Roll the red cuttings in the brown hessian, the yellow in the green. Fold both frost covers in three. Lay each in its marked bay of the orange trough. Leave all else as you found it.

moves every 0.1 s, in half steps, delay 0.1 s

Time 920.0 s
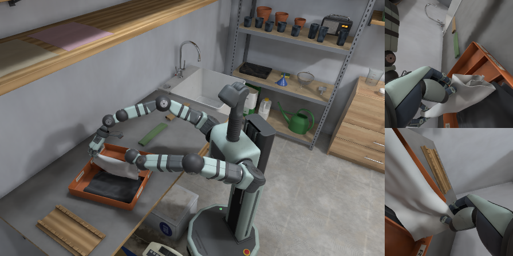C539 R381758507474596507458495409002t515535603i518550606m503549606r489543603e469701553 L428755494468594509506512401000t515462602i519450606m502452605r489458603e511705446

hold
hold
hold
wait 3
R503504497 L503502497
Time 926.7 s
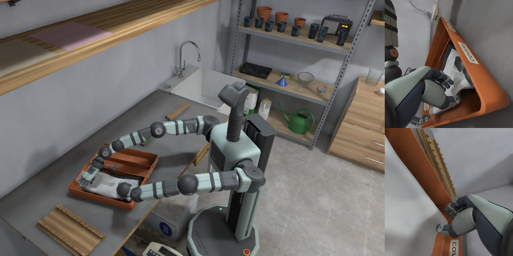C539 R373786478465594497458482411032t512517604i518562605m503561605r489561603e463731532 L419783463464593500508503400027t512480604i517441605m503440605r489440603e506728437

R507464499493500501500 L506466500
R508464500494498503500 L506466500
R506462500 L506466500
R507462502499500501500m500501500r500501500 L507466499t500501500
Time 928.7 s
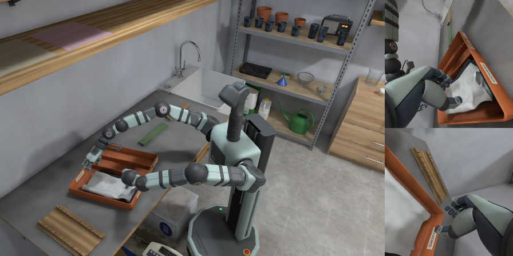C539 R382761488470595503454488412039t513513604i518565605m503565605r489566603e468703543 L428761465466594504513509401035t513484604i518437605m503437605r489437603e514705432

hold
B500500499
B500500491
B500500475
B499500458
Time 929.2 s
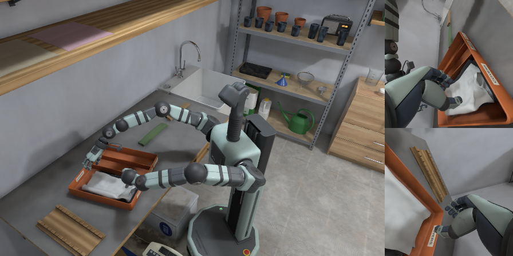C539 R381761491470595503453488413039t513513604i518565605m503565605r489566603e469703544 L427761467466594505511509401035t513484604i518437605m503437605r489437603e513705433

B499499444
B499499436
B499499434
B499500437
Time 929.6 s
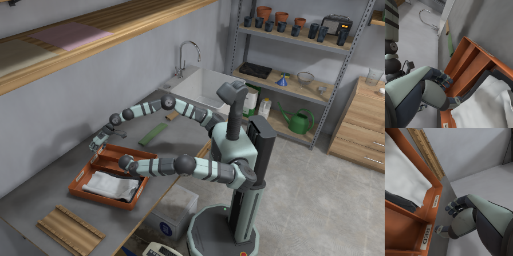C539 R381761525471595508438488422039t513513604i518565605m503565605r489566603e476703560 L422761493467594510493509401035t513484604i518437605m503437605r489437603e502705443

B500500446
B500500459
B500499476
hold
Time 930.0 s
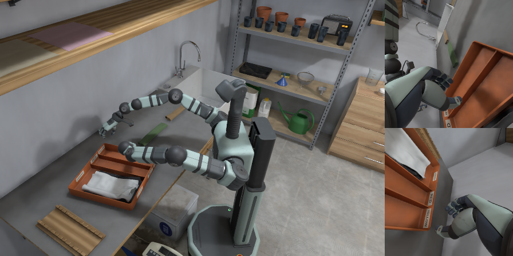C539 R386761553473595512427488432039t513513604i518565605m503565605r489566603e485703575 L422761516469594515479509403035t513484604i518437605m503437605r489437603e492705456

hold
hold
hold
hold
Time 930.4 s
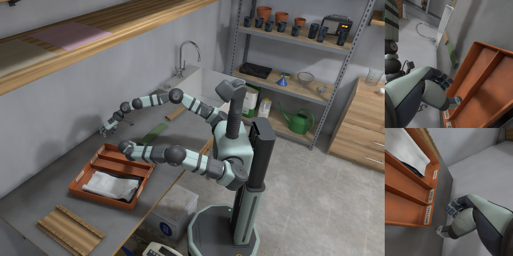C539 R386761554473595513427488433039t513513604i518565605m503565605r489566603e486703577 L422761516469594515478509403035t513484604i518437605m503437605r489437603e491705457

hold
hold
hold
R513498504499506499500t500499500i500501500m500501500r500501500 L509496489501496499500t500501500i500499500m500499500r500499500
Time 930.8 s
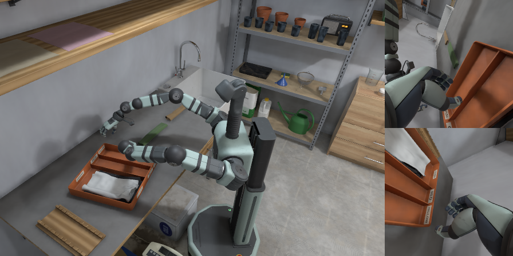C539 R386761554473595513427488433039t513513604i518565605m503565605r489566603e486703577 L422761516469594515478509403035t513484604i518437605m503437605r489437603e491705457

R521498513496514496500m500502500 L514494480503492494500t500502500i500498500m500498500r500498500
R531496520494520494500t500498500i500502500r500502500 L520492472504488490500t500503500i500497500m500497500r500497500
R536498523493526493500 L526492464506484489500i500498500m500498500r500498500
R541498527490530493500t500498500i500502500m500502500r500502500 L529490458506482489500t500503500i500497500m500497500r500497500
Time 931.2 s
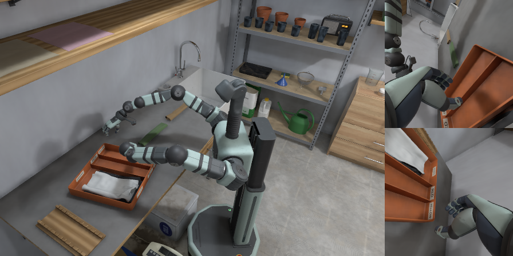C539 R390761557477597512419489442042t513512604i518567605m503567605r489567602e489700579 L425760512473595516486512402039t513486604i518435605m503435605r489434603e493702454

R542500529490530493500m500501500 L530490457507482487500i500499500m500498500
R543500530490530490500t500498500i500502500m500502500r500502500 L532490455506480486500t500504500i500496500m500496500r500496500
R543502530490530490500 L533492451506478486500t500501500i500499500m500499500r500499500
R543502533492530491500t500497500i500503500m500503500r500503500 L535490447506478489500t500504500i500496500m500496500r500496500
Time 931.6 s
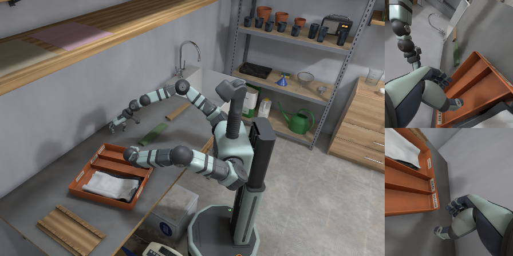C539 R400762565487599509407491465046t513510604i518569605m503569605r489569602e496692586 L432758502480597517504518402046t513490604i518432605m503431605r489431603e500693443

R545502532492530491500t500499500i500501500m500501500r500501500 L536490445506478489500t500501500i500499500m500499500r500499500
R545502532492532491500t500497500i500503500m500503500r500503500 L539490443504476487500t500505500i500496500m500496500r500496500
R546504533492532491500t500499500i500501500m500501500r500501500 L542492440504476487500t500501500i500499500m500499500r500499500
R549506536492530491500t500496500i500503500m500503500r500503500 L543492436504474487500t500504500i500496500m500496500r500496500
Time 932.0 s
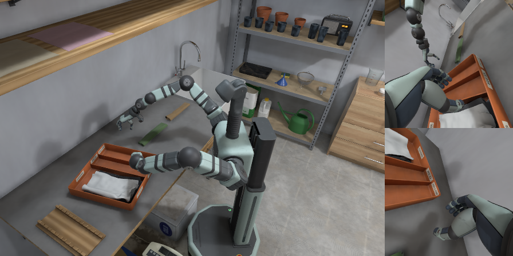C539 R409763571494600505401495486050t512508604i518571605m503571605r489572603e500689589 L439757491485597518520521404051t512492604i518429605m503429605r489428603e506688436

R549508536493530493500t500498500i500501500m500501500r500501500 L548492431503472489500t500501500i500499500m500499500r500499499
R549508536494530494500t500496500i500503500m500503500r500503500 L551492429502472490500t500504500i500496500m500496500r500496499
R548508535496528496500t500499500i500501500m500501500r500501500 L552492427500470492500
R546508533497526497500t500497500i500504500m500504500r500503500 L551494426499470493500
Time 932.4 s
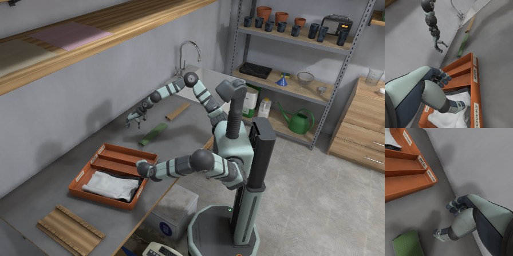C539 R419765579499600501400499509056t512505604i518573605m503573605r489574603e506687594 L449756476489598519541521412056t512495604i518426605m503426605r489426602e519681427

R545510532499524499500t500499500i500502500m500502500 L551496426497472494500
R542514529500522500500t500497500i500503500m500503500r500504500e517500520 L551496426496472496500
R538516527500520500500r500502500 L551496429496472496500e570488474
R531514523500516500500t500497500i500503500m501503500r500503500 L543498441496478496500e552484497
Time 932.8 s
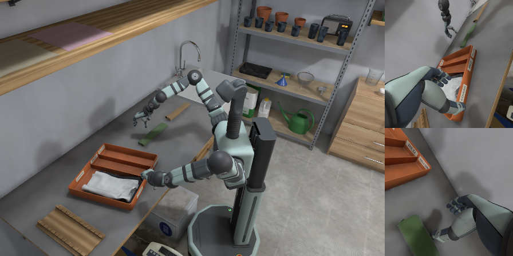C539 R428767586500600500403500526061t512503605i518576605m503576605r489577603e511685599 L460755460489598515560518423060t512497604i518425605m503424605r489424602e534676420

R525512517501512499500 L533500454497482497500e516462560
R521514516501510499500t500498500 L527498459497484497500e494456592
R520518517500510500500t500498500i500501500m500502500r501501500 L530496457497482497500e490466588
R527520522500512500500 L542494443497478497500e493476573
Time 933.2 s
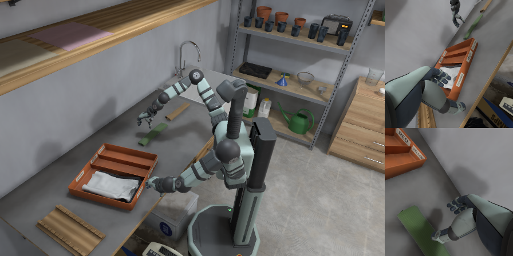C539 R433770590500600500406500535065t512500605i518578606m504578605r489579603e513685601 L468755450490599512571515431060t512497604i518425605m503424605r489424602e541670429

R532522522500514500500t500498500i500502500r500502500 L549494430497476497500e496484559
R532524519500514500500m500501500 L553496426497474497500e497492542
R529526519500512500500t500498500i500502500m500502500 L552498427497474497500e498496527
R527528519500510500500 L548498431497476497500e500498514
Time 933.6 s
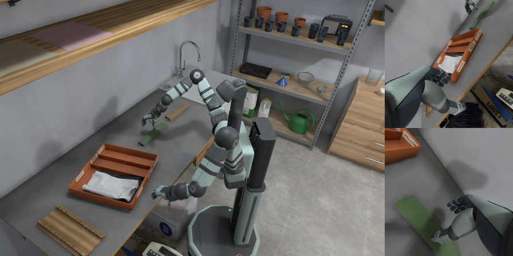C539 R440776595500600500411500545070t512498604i518581606m504580605r489581603e515687605 L479755433490599507584512447060t512497604i518425605m503424605r489424602e541665443

R522526514500508500500r500501500 L542500440497478497500e497500508
R517520512500506500500 L533500451497482497500e490502507
R513512507500504500500 L523500466497488500500e487502507
L512500483
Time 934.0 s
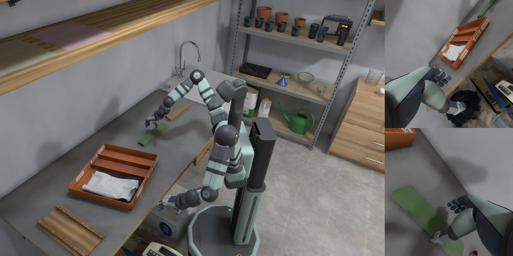C539 R444781598500600500413500549072t512497604i518581606m504582605r489582603e515688606 L486755423491599505590510458060t512497604i518425605m503424605r489424602e541665444

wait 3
L503498500
hold
R500498500
R499498501
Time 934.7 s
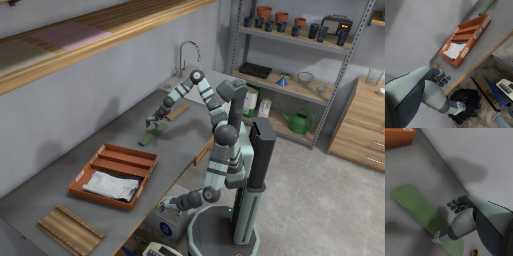C539 R444781598500600500413500549072t512497604i518581606m504582605r489582603e515689607 L487755422490599504591510459060t512497604i518425605m503424605r489424602e540665445

hold
hold
hold
R503502500
R503506500
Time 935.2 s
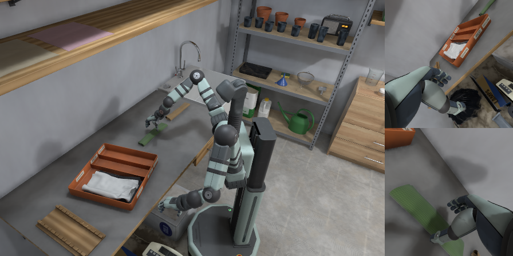C539 R444781598500600500413500549072t512497604i518581606m504582605r489582603e515689606 L487755422490599504591510459060t512497604i518425605m503424605r489424602e540665445

R501510499
R501510499
R501510499
R503510500
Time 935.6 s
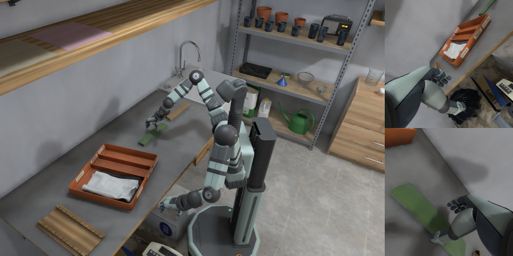C539 R443783598500600500413500549072t512497604i518581606m504582605r489582603e513690606 L487755422491599504591510459060t512497604i518425605m503424605r489424602e540665445

R503510500
R501510499
R501510499
R501510499
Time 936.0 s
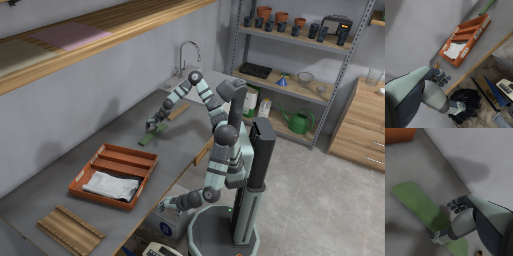C539 R444786598500600500413500549072t512497604i518581606m504582605r489582603e512691606 L487755422490599504591510459060t512497604i518425605m503424605r489424602e540665445

R501510499
R500510500
R500508500
R503510500
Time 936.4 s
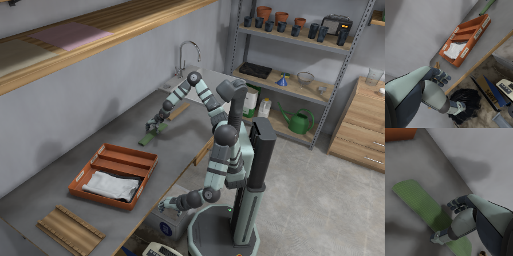C539 R443788598500600500413500549072t512497604i518581606m504582605r489582603e511692606 L487755422490599504591510459060t512497604i518425605m503424605r489424602e540665445

R501510499
R501510499
R501510499
R501510499
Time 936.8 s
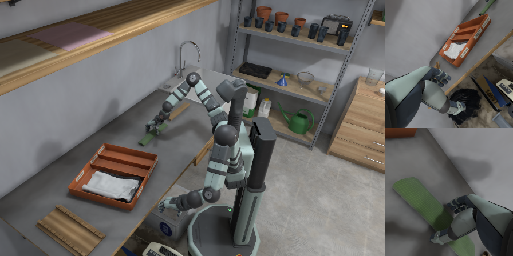C539 R443791598500600500413500549072t512497604i518581606m504582605r489582603e510693606 L487755422490599504591510459060t512497604i518425605m503424605r489424602e540665445

R501508499
R501508499
R501510501
R501510501
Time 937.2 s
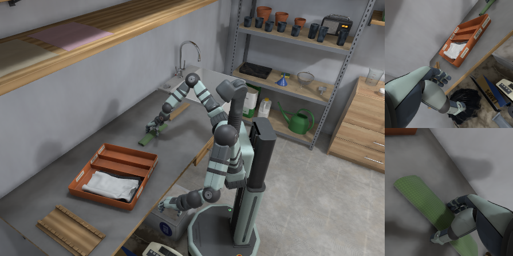C539 R443793597500600500413500549072t512497604i518581606m504582605r489582603e508694606 L487755422490599504591510459060t512497604i518425605m503424605r489424602e540665445

R501510499501502501500
R501506499
hold
hold
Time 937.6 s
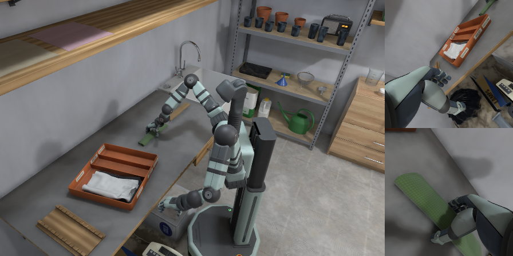C539 R443795597500600500413500550072t512497604i518581606m504582605r489582603e507695606 L487755422491599504591510459060t512497604i518425605m503424605r489424602e540665445

Rt500501500i500499500m500499500
Rt500502500m499500500r500498499
Rt501506501i499497501m500498500
Rt500502500i500498500m500498500r500499500
Rt500503500m500499500r500497500
Rt500499500i500502500m500499500r500498500
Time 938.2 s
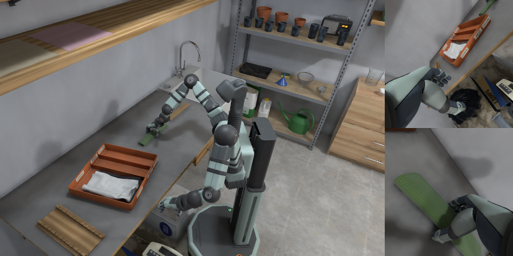C539 R443795598500600500413499550066t513501605i518579606m503580605r489580602e507695606 L487755422490599504591510459060t512497604i518425605m503424605r489424602e540665445

Rt500502500i500499500m500496500r500497500
Rt500501500i499500500m500499500r500497500
Rt500506500i500497500m500499500r500497500
Rt500500499i500501500m500499500r500499500
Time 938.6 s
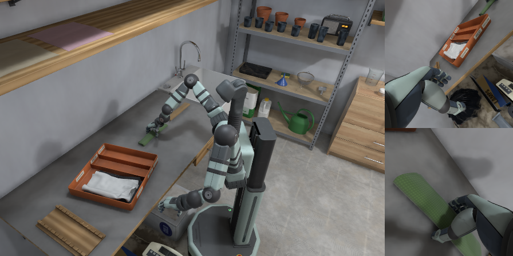C539 R443795598500600500413499550063t513502605i518578606m503578605r489577602e507695606 L487755422490599504591510459060t512497604i518425605m503424605r489424602e540665445

Ri500498500r500501500
Rt500502500i500499500m500498500r500498500
Rt500502500i500501499m500499500r500499500
Ri500499500m500497500r500498500
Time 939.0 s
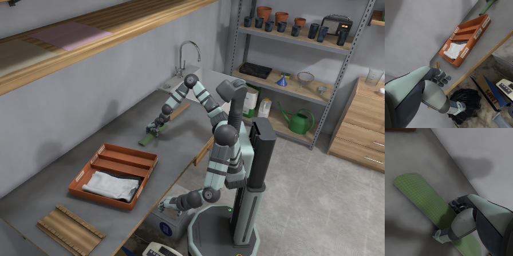C539 R443795598500600500413499550061t513503604i518577606m503577605r489576602e507695606 L487755422490599504591510459060t512497604i518425605m503424605r489424602e540665445

Ri500497500
Rt500502500i500499500m500499500r500498500
Rt500507500i500497500m500499500r500497500
Rt500502500i500499500m500497500
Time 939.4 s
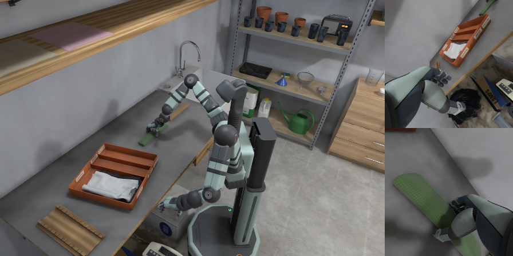C539 R443795598500600500413499550057t513506604i518576606m503574605r489574602e507695606 L487755422490599504591510459060t512497604i518425605m503424605r489424602e540665445

Rt500501500i500496500m500496500
Ri500496500
hold
Rt500505500i500499500r500496500
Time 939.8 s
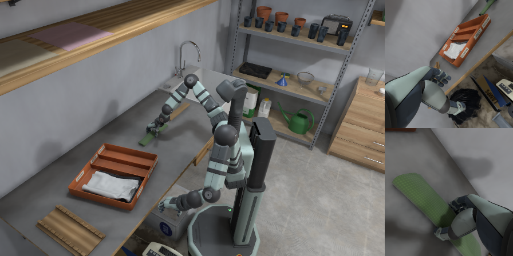C539 R443795598500600500413499550051t513508604i517573606m503571605r489572602e507695606 L487755422490599504591510459060t512497604i518425605m503424605r489424602e540665445

Rt500509500i500499500m500498500
Ri500498500r500496500
Rt500507500i500497500m500497500r500496500
Rt500505499i500496499m500496499r500496500
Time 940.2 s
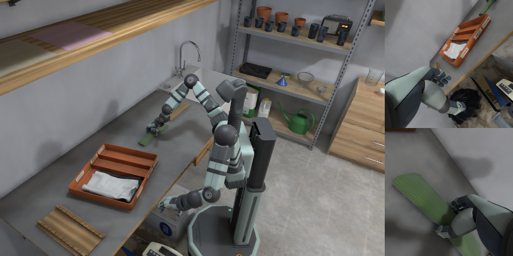C539 R443795598500600500413499550043t513515604i517571606m503570605r489569602e507695606 L487755422490599504591510459060t512497604i518425605m503424605r489424602e540665445

Rt500505499m500496499r500496500
Rt500505499i500496500m500496500r500496500
Rt500505499m500497500r500496500
Ri500497500m500497500r500496500
